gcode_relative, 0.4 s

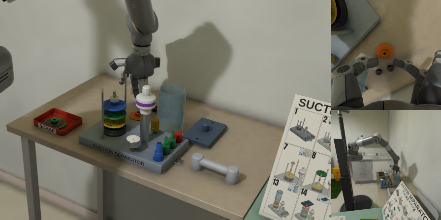R 620 -262 62, 2 2 -100, 85 52 3, 34, tips 0 -30 157, 30 125 157, 0 28 160, -30 123 159. Base. Camera -742 -644 782, 86 18 -47, 24 -97 6

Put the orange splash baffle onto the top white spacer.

G91 G1 X-0.3 Y-0.3 Z-27.4 A0.2 B-0.3 C-1.4 S34.4
